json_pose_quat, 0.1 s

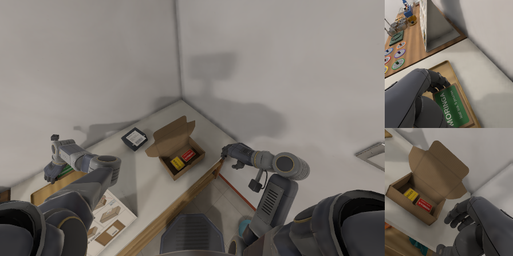R 348 -168 253, 13 11 -99, 75 64 17, 39, tips 15 20 125, 21 73 126, 4 74 126, -13 74 122, -27 76 109. L 402 692 84, 20 17 -96, 64 -76 0, 80, tips 15 0 125, 21 -95 126, 4 -95 125, -12 -95 121, -28 -104 102. Base. Camera 110 -1 775, 64 -2 -77, -3 -100 0
{"right": {"position": [0.348, -0.168, 0.253], "rotation": [0.039, 0.419, 0.904, 0.077], "gripper": 0.039, "thumb": [0.015, 0.020, 0.125], "index": [0.021, 0.073, 0.126], "middle": [0.004, 0.074, 0.126], "ring": [-0.013, 0.074, 0.122], "little": [-0.027, 0.076, 0.109]}, "left": {"position": [0.402, 0.692, 0.084], "rotation": [0.046, -0.931, -0.340, -0.124], "gripper": 0.080, "thumb": [0.015, 0.000, 0.125], "index": [0.021, -0.095, 0.126], "middle": [0.004, -0.095, 0.125], "ring": [-0.012, -0.095, 0.121], "little": [-0.028, -0.104, 0.102]}, "base": [0.000, 0.000, 0.000]}

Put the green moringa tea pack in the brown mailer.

{"right": {"gripper": 0.038}, "left": {"position": [0.417, 0.667, 0.116], "rotation": [0.043, -0.934, -0.332, -0.128], "gripper": 0.065, "thumb": [0.015, -0.012, 0.125], "index": [0.021, -0.089, 0.127], "middle": [0.004, -0.092, 0.125], "ring": [-0.012, -0.094, 0.122]}}
